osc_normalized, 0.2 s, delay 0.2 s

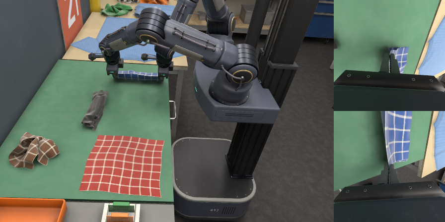R 326 -91 785, 0 -47 -88, 0 -88 47, 3. L 553 -92 784, 0 -47 -88, 0 -88 47, 3. Base. Camera 367 1029 1443, -6 -79 -61, -100 1 7

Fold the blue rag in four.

[0.000, 0.065, -0.056, -0.051, 0.010, -0.002, 0.89, -0.001, 0.062, -0.059, -0.049, 0.006, 0.001, 0.92, 0.000, 0.000, 0.000]
